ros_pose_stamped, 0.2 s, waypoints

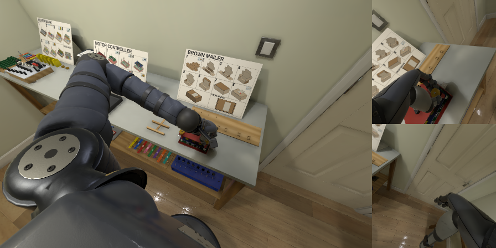R 357 -451 331, 0 0 -100, 100 0 0, 96, tips 15 -12 123, 21 106 124, 4 106 125, -13 107 122, -28 104 102. L 431 188 91, -3 1 -100, -97 22 3, 15, tips 18 -33 124, 24 -63 125, 4 -63 125, -10 -40 62, -21 -40 56. Base. Head 38 50. Camera 110 48 617, 50 40 -77, 62 -78 0
right_pose: {position: {x: 0.3570, y: -0.4515, z: 0.3314}, orientation: {x: -0.707, y: -0.707, z: 0.000, w: 0.001}}
right_gripper: {position: 0.0960}
right_thumb: {thumb_x: 0.0149, thumb_y: -0.0120, thumb_z: 0.1231}
right_index: {index_x: 0.0211, index_y: 0.1056, index_z: 0.1242}
right_middle: {middle_x: 0.0039, middle_y: 0.1062, middle_z: 0.1253}
right_ring: {ring_x: -0.0126, ring_y: 0.1067, ring_z: 0.1216}
right_little: {little_x: -0.0282, little_y: 0.1044, little_z: 0.1022}
left_pose: {position: {x: 0.4307, y: 0.1882, z: 0.0906}, orientation: {x: 0.624, y: -0.782, z: -0.015, w: 0.008}}
left_gripper: {position: 0.0149}
left_thumb: {thumb_x: 0.0180, thumb_y: -0.0332, thumb_z: 0.1239}
left_index: {index_x: 0.0241, index_y: -0.0628, index_z: 0.1249}
left_middle: {middle_x: 0.0045, middle_y: -0.0634, middle_z: 0.1248}
left_ring: {ring_x: -0.0096, ring_y: -0.0400, ring_z: 0.0616}
left_little: {little_x: -0.0206, little_y: -0.0397, little_z: 0.0555}
base: {forward: 0.0000, left: 0.0000, turn_left: 0.000}
head: {pan: 0.670, tilt: 0.880}

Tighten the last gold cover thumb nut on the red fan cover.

right_pose: {position: {x: 0.3575, y: -0.4520, z: 0.3310}, orientation: {x: -0.707, y: -0.707, z: 0.000, w: 0.000}}
left_pose: {position: {x: 0.4325, y: 0.1881, z: 0.0921}, orientation: {x: 0.347, y: -0.938, z: -0.016, w: 0.006}}
left_gripper: {position: 0.0002}
left_thumb: {thumb_x: 0.0163, thumb_y: -0.0618, thumb_z: 0.1112}
left_index: {index_x: 0.0210, index_y: -0.0472, index_z: 0.1193}
left_middle: {middle_x: 0.0054, middle_y: -0.0478, middle_z: 0.1178}
left_ring: {ring_x: -0.0096, ring_y: -0.0404, ring_z: 0.0582}
left_little: {little_x: -0.0208, little_y: -0.0400, little_z: 0.0530}
head: {pan: 0.667, tilt: 0.880}
